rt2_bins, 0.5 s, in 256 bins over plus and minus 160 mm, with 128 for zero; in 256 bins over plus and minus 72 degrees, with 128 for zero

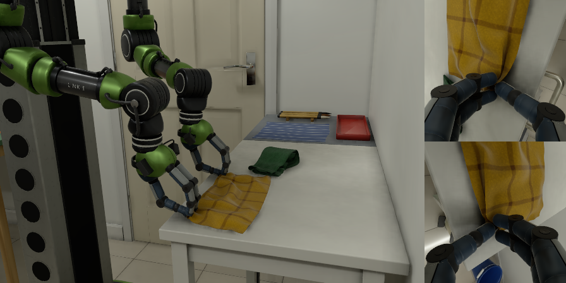R 379 -207 823, 57 0 -82, 82 -7 57, 0, tips 0 -9 144, 12 6 146, -12 6 146. L 379 25 822, 57 0 -82, -82 -8 -57, 0, tips 0 8 143, 12 -6 145, -12 -4 145. Base. Camera 659 -854 1154, -31 91 -27, 95 32 -4

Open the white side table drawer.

0 126 128 129 128 128 128 199 128 122 129 128 131 128 128 133 128 126 129 129 128 128 128 198 128 134 129 128 124 129 128 121 128 128 128 128
